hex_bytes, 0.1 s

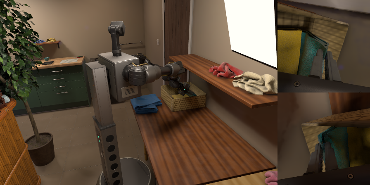R 447 689 1498, 83 55 9, -55 83 -10, 7. L 406 690 1725, 81 55 20, 55 -83 10, 7. Base. Camera 822, -2 40 92, 100 6 0

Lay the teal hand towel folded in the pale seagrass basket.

7FB8867DC74A8097FAF3180177C7DC8A880B806F37800800800
